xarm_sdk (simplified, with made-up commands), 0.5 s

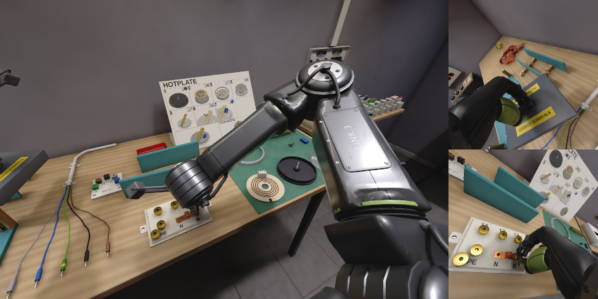R 409 -142 900, -1 0 -100, 90 -44 -1, 4, tips 15 37 124, 24 57 125, 6 57 125, -10 40 66, -22 39 60. L 651 248 1047, -1 0 -100, -39 -92 0, 9, tips 15 -35 124, 24 -59 125, 6 -58 125, -10 -43 56, -22 -41 51. Base. Head -32 36. Camera 98 -46 1324, 69 -43 -59, -53 -85 0
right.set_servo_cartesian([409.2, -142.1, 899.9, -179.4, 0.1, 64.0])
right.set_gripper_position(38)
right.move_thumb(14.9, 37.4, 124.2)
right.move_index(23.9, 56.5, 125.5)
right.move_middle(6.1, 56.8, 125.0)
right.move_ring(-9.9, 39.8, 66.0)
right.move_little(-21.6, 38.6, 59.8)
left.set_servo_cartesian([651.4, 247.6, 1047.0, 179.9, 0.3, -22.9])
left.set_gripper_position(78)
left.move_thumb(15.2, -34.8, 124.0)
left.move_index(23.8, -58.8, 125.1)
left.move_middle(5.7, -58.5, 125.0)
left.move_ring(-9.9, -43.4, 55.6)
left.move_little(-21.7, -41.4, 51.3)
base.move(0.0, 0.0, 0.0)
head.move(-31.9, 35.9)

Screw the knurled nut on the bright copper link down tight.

right.set_servo_cartesian([408.2, -145.5, 899.6, -179.8, -0.5, 119.7])
right.set_gripper_position(42)
right.move_thumb(14.9, 37.2, 124.3)
right.move_index(23.5, 57.1, 125.4)
right.move_middle(6.1, 57.1, 125.7)
right.move_ring(-10.0, 39.7, 65.9)
right.move_little(-21.4, 38.6, 59.8)
left.set_servo_cartesian([651.2, 246.5, 1047.6, 179.9, 0.3, -22.9])
left.set_gripper_position(0)
left.move_thumb(16.1, -52.7, 117.8)
left.move_index(22.2, -50.0, 122.0)
left.move_middle(5.3, -49.1, 120.8)
left.move_ring(-10.1, -43.7, 55.3)
left.move_little(-21.3, -41.4, 51.3)
base.move(0.0, 0.1, 0.0)
head.move(-31.8, 35.9)
